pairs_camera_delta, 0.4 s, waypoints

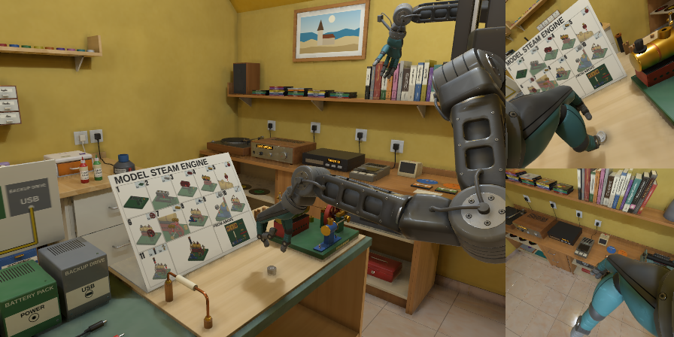R 535 -419 1493, -49 85 19, 58 16 79, 96, tips 15 -12 123, 21 106 124, 4 106 125, -13 107 122. L 57 200 930, 0 97 26, 85 14 -51, 21, tips 15 -21 124, 16 -70 125, 6 -44 73, -10 -40 65. Base. Camera 503, 1 -97 -24

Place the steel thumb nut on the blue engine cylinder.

R: position x=+0 y=+0 z=+0 | L: position x=-7 y=+20 z=-1 rotation rx=-1.4 ry=-0.3 rz=+0.9 grip=+7 thumb thumb_x=+0 thumb_y=+5 thumb_z=+0 index index_x=+0 index_y=-7 index_z=+0 middle middle_x=+0 middle_y=+0 middle_z=+1 ring ring_x=+0 ring_y=+0 ring_z=+1 | base forward=+0 left=+0 turn_left=+0.0
